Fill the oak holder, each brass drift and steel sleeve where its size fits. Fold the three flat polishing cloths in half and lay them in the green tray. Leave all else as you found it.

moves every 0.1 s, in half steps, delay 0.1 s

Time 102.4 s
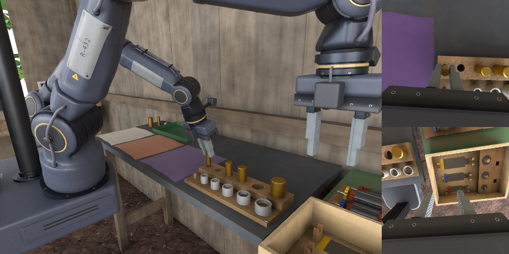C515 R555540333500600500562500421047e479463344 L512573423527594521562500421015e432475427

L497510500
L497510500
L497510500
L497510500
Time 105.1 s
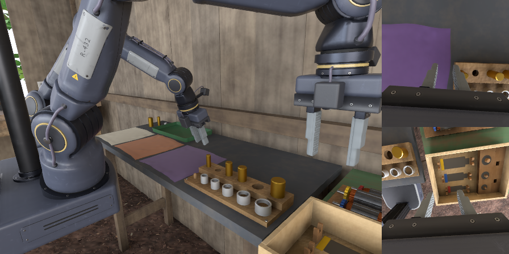C515 R555540333500600500562500421047e479463344 L505566441527594521562500421030e425465440

L461500597
L461500597
L461500597
L461500597
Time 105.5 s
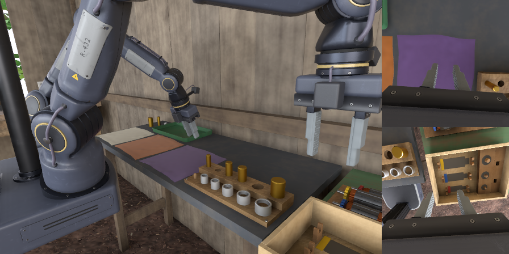C515 R555540333500600500562500421047e479463344 L497566461527594521562500421030e420461451

L461498600
L463498596
L461498597
L461500597
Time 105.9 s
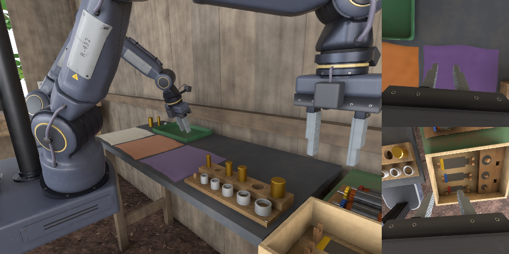C515 R555540333500600500562500421047e479463344 L490566481527594521562500421030e415459463

L461500600
L461500597
L461498597500500500503
L463498596
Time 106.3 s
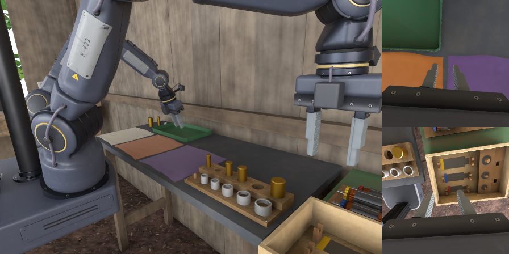C515 R555540333500600500562500421047e479463344 L481566504527594521562500421030e409459475

L461498600
L461500597
L463500596
L461500597
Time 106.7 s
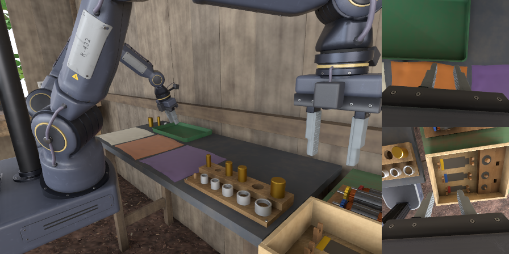C515 R555540333500600500562500421047e479463344 L474566522526594521562500421033e403461487

L461500600
L461498600
L463500596
L461500597
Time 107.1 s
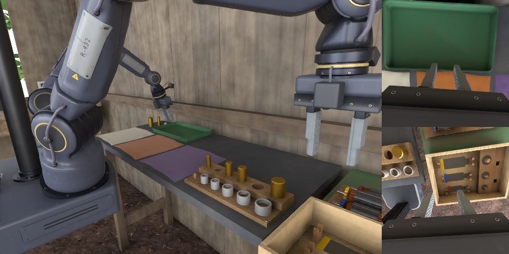C515 R555540333500600500562500421047e479463344 L467566542526594521562500421033e397465497

L462500595
L461498600
L463500599
L463500596
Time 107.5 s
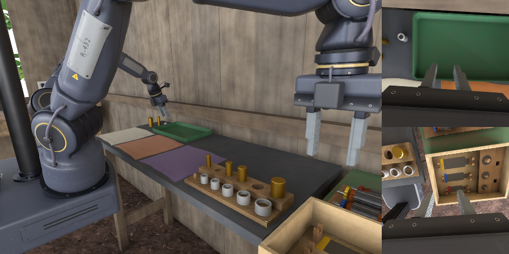C515 R555540333500600500562500421047e479463344 L459567562526594521562500421033e393472507

L461500597
L463500596
L461500597
L463498596
